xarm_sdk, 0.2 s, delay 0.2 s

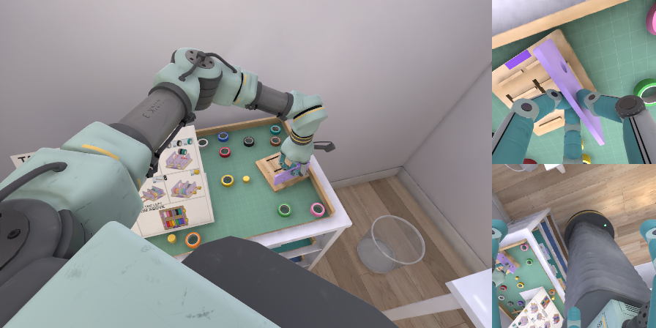R 334 -334 543, 0 0 -100, -99 11 0, 142, tips 0 -82 147, 71 41 147, -71 41 147. L 558 129 80, 1 2 -100, -56 -83 -2, 0, tips 0 11 145, 5 -5 144, -4 -5 145. Base. Head 29 52. Camera 92 35 685, 54 30 -79, 49 -87 0
right.set_servo_cartesian([333.6, -333.7, 542.9, 179.7, 0.1, -96.1])
right.set_gripper_position(850)
right.move_thumb(0.0, -81.8, 146.7)
right.move_index(70.7, 40.8, 146.7)
right.move_middle(-70.8, 40.8, 146.7)
left.set_servo_cartesian([557.5, 128.8, 80.0, -178.7, -0.1, -34.0])
left.set_gripper_position(0)
left.move_thumb(0.0, 10.6, 145.0)
left.move_index(4.8, -4.6, 144.3)
left.move_middle(-4.3, -4.5, 145.0)
base.move(0.0, 0.0, 0.0)
head.move(29.3, 51.7)

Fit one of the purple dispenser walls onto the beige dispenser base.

right.set_servo_cartesian([333.5, -333.9, 542.8, 179.7, 0.0, -96.1])
right.move_index(70.7, 40.8, 146.8)
right.move_middle(-70.7, 40.8, 146.8)
left.set_servo_cartesian([557.4, 128.4, 69.0, -178.7, -0.1, -34.0])
left.set_gripper_position(320)
left.move_thumb(0.0, -25.4, 115.1)
left.move_index(-33.3, 19.2, 95.5)
left.move_middle(34.6, 19.6, 95.0)
head.move(29.2, 51.7)
